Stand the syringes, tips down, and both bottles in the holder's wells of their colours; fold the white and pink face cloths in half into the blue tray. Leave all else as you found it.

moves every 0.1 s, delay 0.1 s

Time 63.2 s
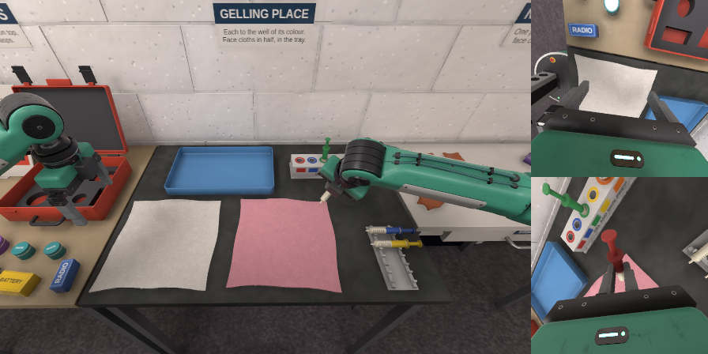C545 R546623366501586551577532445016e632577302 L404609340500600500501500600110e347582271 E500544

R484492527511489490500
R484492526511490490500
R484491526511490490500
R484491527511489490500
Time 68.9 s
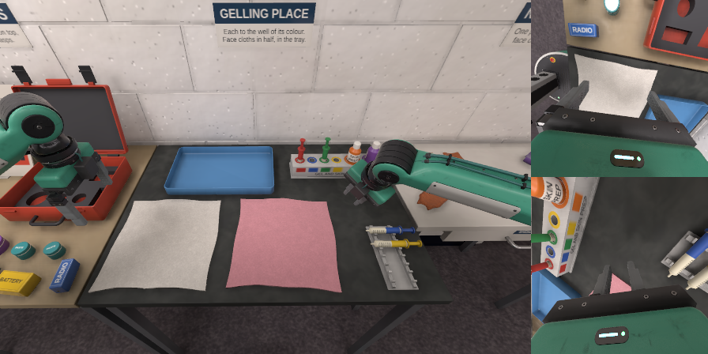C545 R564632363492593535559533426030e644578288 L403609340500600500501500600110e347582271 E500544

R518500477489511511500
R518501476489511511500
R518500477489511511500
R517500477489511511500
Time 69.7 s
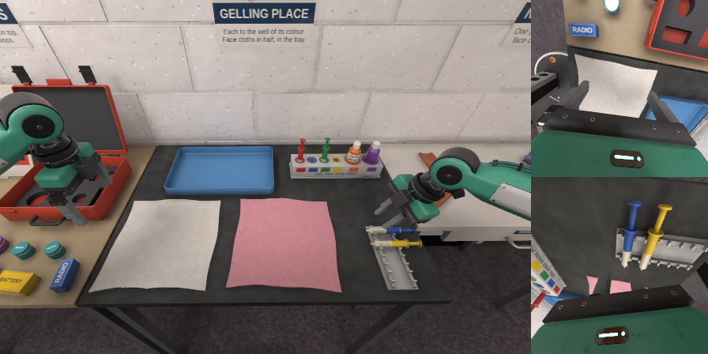C545 R579633344467594510521518404030e656574266 L403609340500600500501500600110e347582271 E500544

R517499479489511510500
R515498481490510510500
R511499485493507508500
R507500489495504505500
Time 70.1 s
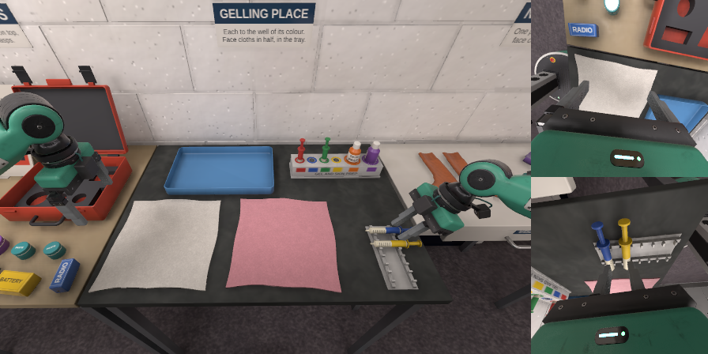C545 R586633335454589503503505400030e659570255 L403609340500600500501500600110e347582271 E500544

R503499495
R501499498
R500499499500500500500
hold
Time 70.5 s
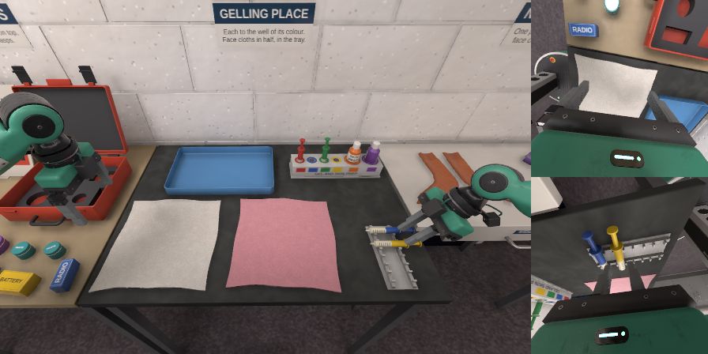C545 R588633333450587500500500400030e660569252 L403609340500600500501500600110e347582271 E500544

R500500499
R498503499
R495508499
R492512498
R491515499
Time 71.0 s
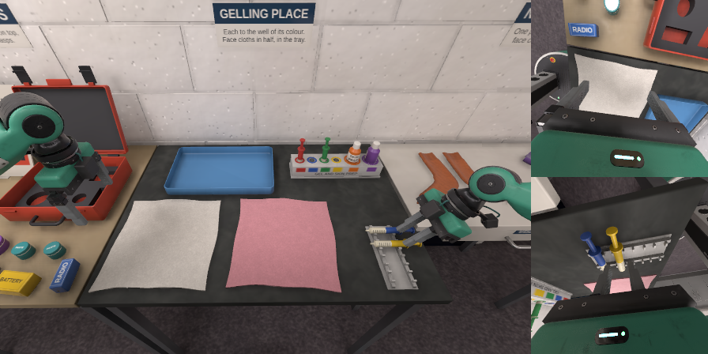C545 R586636333450587500500500400030e660571253 L403609340500600500501500600110e347582271 E500544

R491514499
R492512499
R495508499
R497505499
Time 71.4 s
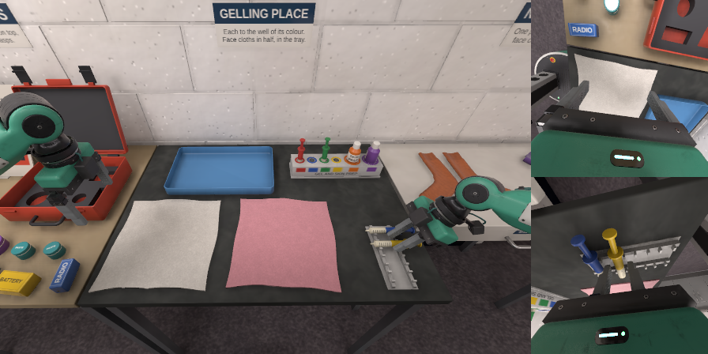C545 R583641333450587500500500400030e659573255 L403609340500600500501500600110e347582271 E500544

R498502499
hold
hold
R500499499500500500495
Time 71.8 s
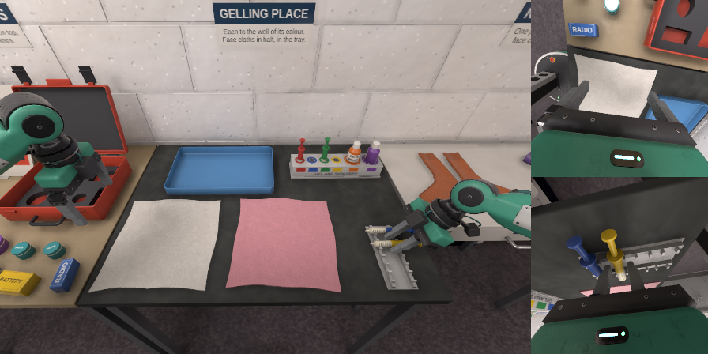C545 R582643333450587500500500400030e659573255 L403609340500600500501500600110e347582271 E500544

hold
R500499499500500500495
hold
R500499499500500500495
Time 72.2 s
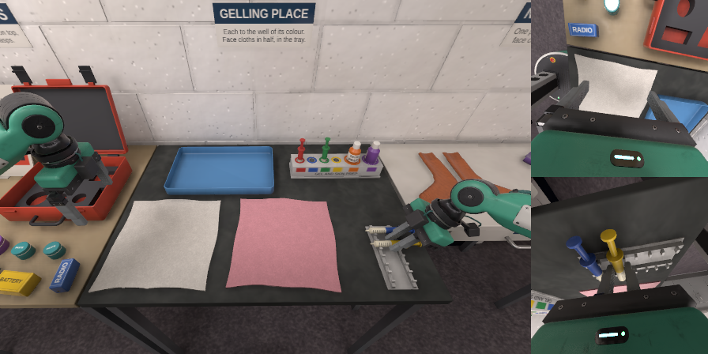C545 R582643332450587500500500400020e659573255 L403609340500600500501500600110e347582271 E500544

hold
R500499500500500500495
hold
hold
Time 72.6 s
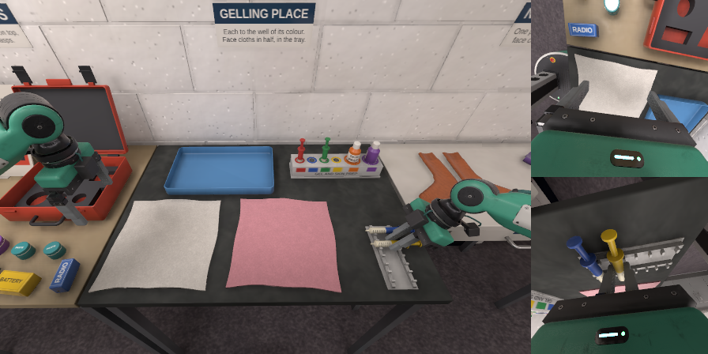C545 R582643333450587500500500400016e659573256 L403609340500600500501500600110e347582271 E500544

hold
R499496499501500500500
R498492500501499499500
R496488503503497497500
R492486506506494494500e497497512
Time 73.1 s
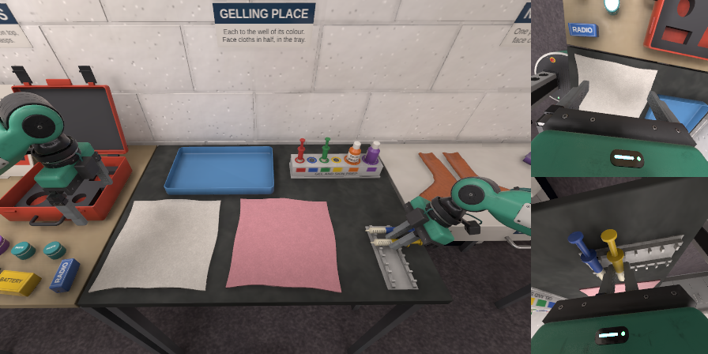C545 R582641333451587501501501400016e659573256 L403609340500600500501500600110e347582271 E500544

R488486509509492492500
R486487511510490490500
R485489512510489489500
R487489514511490490500
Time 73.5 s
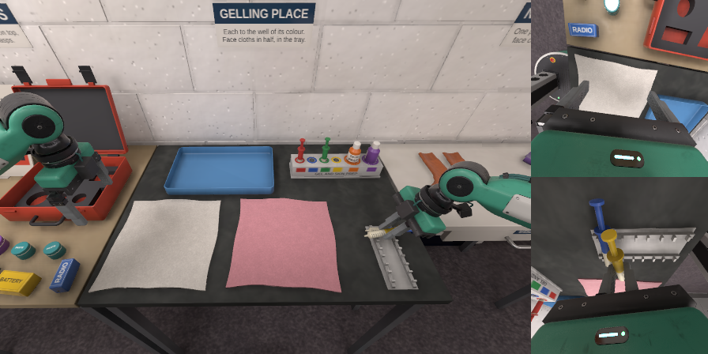C545 R577635337462592506515513402016e657573261 L403609340500600500501500600110e347582271 E500544

R489490517511490490500
R491491519511489489500
R491492521511489489500
R492492522511489489500
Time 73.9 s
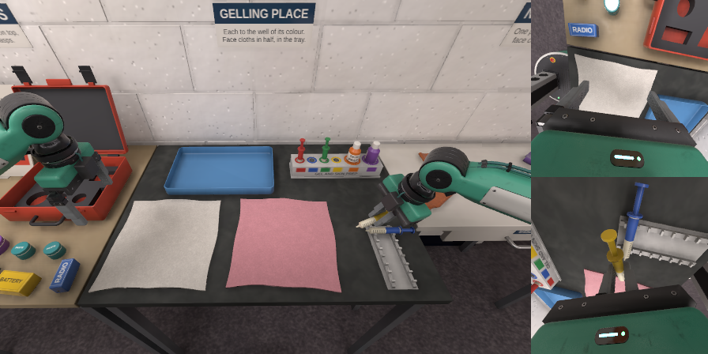C545 R572631345476596516533524409016e654574270 L403609340500600500501500600110e347582271 E500544

R493492521511490490500
R493492521511490490500
R492492521511490489500
R492491523511489489500
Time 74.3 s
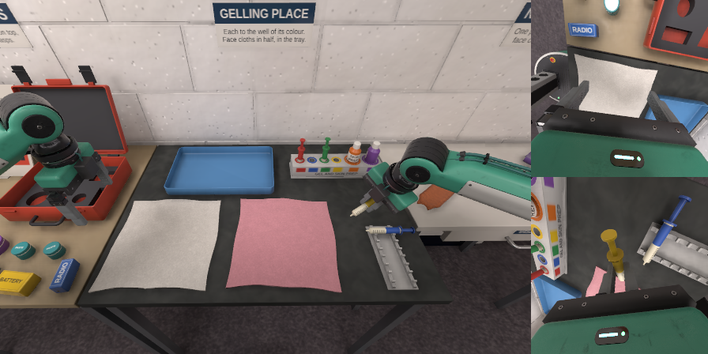C545 R569628355487595529551531420016e649575279 L403609340500600500501500600110e347582271 E500544

R493491523511489490500
R493492522511489490500e489498517
R493492522511489489500e489497517
R493491523511490489500e490497516
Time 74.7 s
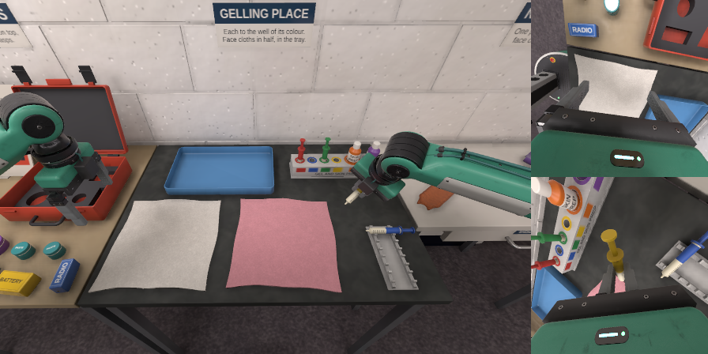C545 R566625365497591542568533435016e645575287 L403609340500600500501500600110e347582271 E500544

R494492523511490490500
R494492524512489490500
R495492524511489490500
R494491524511489489500
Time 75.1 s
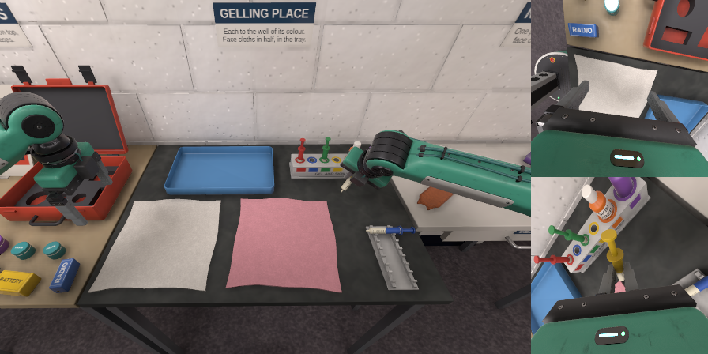C545 R563622376503583556582530452016e641574293 L403609340500600500501500600110e347582271 E500544

R494491523511490489500
R494492523511489490500
R495492523511489490500
R496493523511489490500
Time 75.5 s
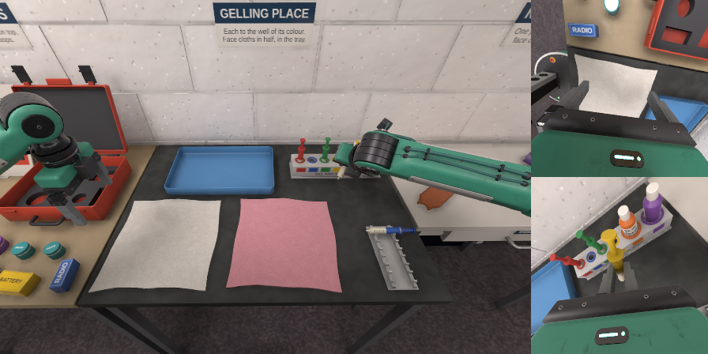C545 R561618386505572569593522470016e637574298 L404609340500600500501500600110e347582271 E500544

R498495523511489490500
R502497524511490490500
R504499523511490490500
R505500523511490490500
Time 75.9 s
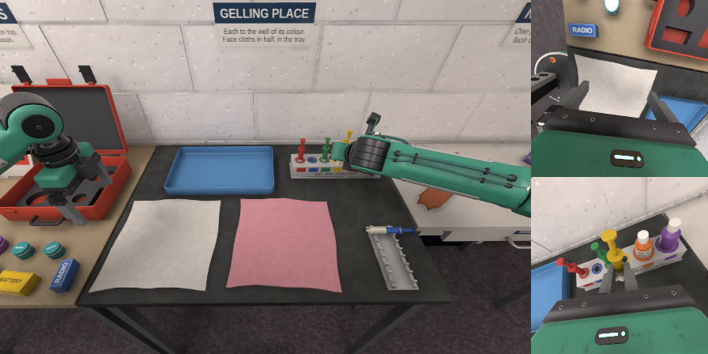C545 R560617397504560580599510488016e635574300 L404609340500600500501500600110e347582271 E500544

R505503523508492492500
R503505521506495495500
R502505517503497498500
R501505511
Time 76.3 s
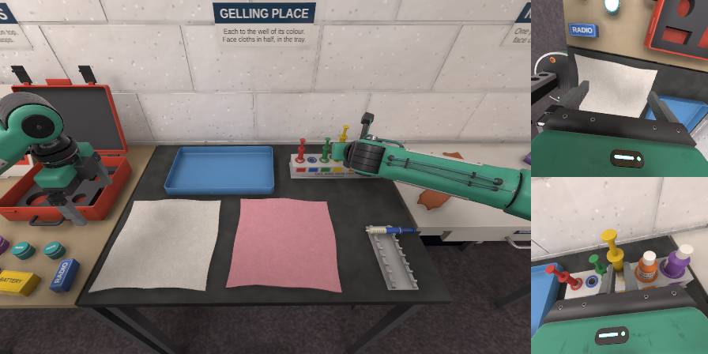C545 R562619407501550586600500499016e633576301 L403609340500600500501500600110e347582271 E500544

hold
R500500500
hold
hold
R501501500
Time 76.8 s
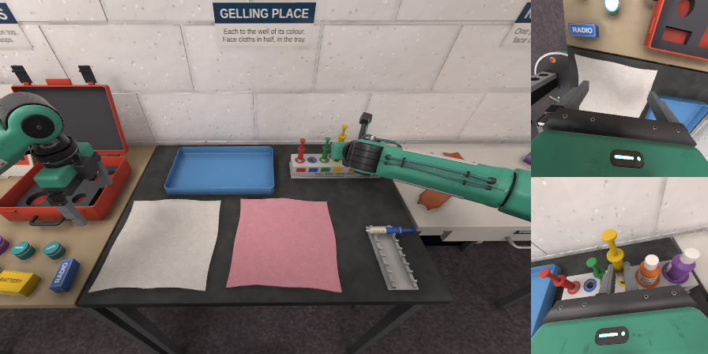C545 R562620409501550586600500499016e632577302 L403609340500600500501500600110e347582271 E500544

R501504500
R501510499
R501516499
R501519499e496507502
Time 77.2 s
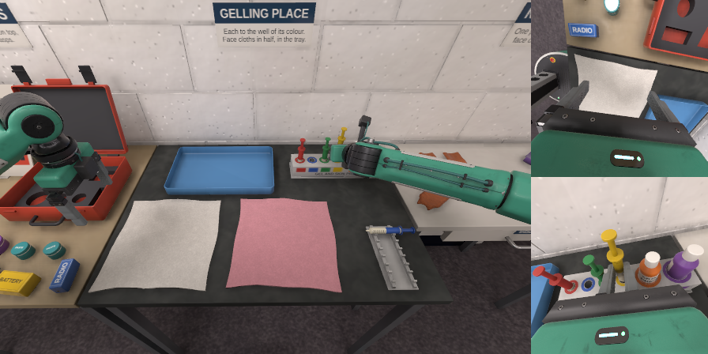C545 R562623409501550586600500499016e632578302 L403609340500600500501500600110e347582271 E500544

R501519499
R501515499
R501510499
R501504499
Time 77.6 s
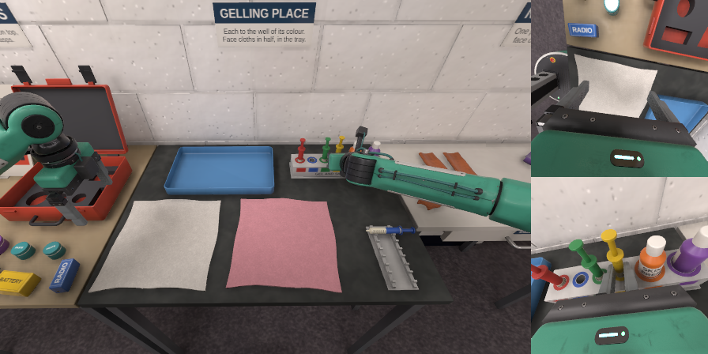C545 R562631409501550586600500499016e631581302 L404609340500600500501500600110e347582271 E500544

hold
hold
R500499499500500500511
hold
